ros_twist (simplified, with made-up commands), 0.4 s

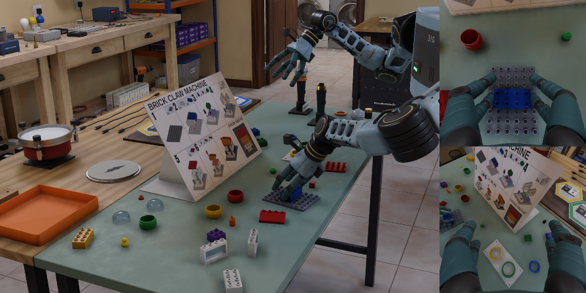R 439 -361 259, 66 22 -72, 31 -95 0, 112, tips 19 -66 131, 19 66 131, -19 66 131, -19 -66 131. L 469 3 36, 44 -36 -82, -64 -77 0, 51, tips 19 34 131, 19 -34 131, -19 -37 132, -19 36 131. Base. Camera 685 1376 669, -2 -94 -35, -100 4 -4

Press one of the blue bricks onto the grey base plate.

right_twist: {linear: {x: 0.002, y: 0.000, z: -0.001}, angular: {x: 0.00, y: 0.00, z: 0.00}}
right_gripper: {position: 0.112}
right_thumb: {thumb_x: 0.000, thumb_y: 0.000, thumb_z: 0.000}
right_index: {index_x: 0.000, index_y: 0.000, index_z: 0.000}
right_middle: {middle_x: 0.000, middle_y: 0.000, middle_z: 0.000}
right_ring: {ring_x: 0.000, ring_y: 0.000, ring_z: 0.000}
left_twist: {linear: {x: 0.001, y: 0.002, z: 0.000}, angular: {x: 0.00, y: 0.00, z: -0.01}}
left_gripper: {position: 0.084}
left_thumb: {thumb_x: 0.000, thumb_y: 0.016, thumb_z: 0.000}
left_index: {index_x: 0.000, index_y: -0.015, index_z: 0.000}
left_middle: {middle_x: 0.000, middle_y: -0.045, middle_z: 0.021}
left_ring: {ring_x: 0.000, ring_y: 0.046, ring_z: 0.021}
cmd_vel: {linear: {x: 0.000, y: 0.000}, angular: {z: 0.000}}
